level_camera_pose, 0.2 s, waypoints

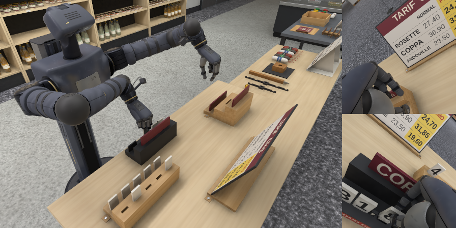R -114 666 775, 1 100 1, 76 0 -65, 0, tips 15 39 125, 16 56 126, 6 44 68, -10 41 60, -22 40 54. L 164 488 907, 0 100 0, -83 0 56, 8, tips 15 -31 125, 16 -63 126, 7 -44 74, -10 -40 66, -21 -39 59. Camera 758, 0 61 80, 100 0 0
R471667444501600501576500435000t500500500i500500500m500500500r500500500l500500500 L541622477500600500417500556008t500500500i500500500m500500500r500500500l500500500

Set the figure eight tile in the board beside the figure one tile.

Rt501508498i501492497 Li499500500
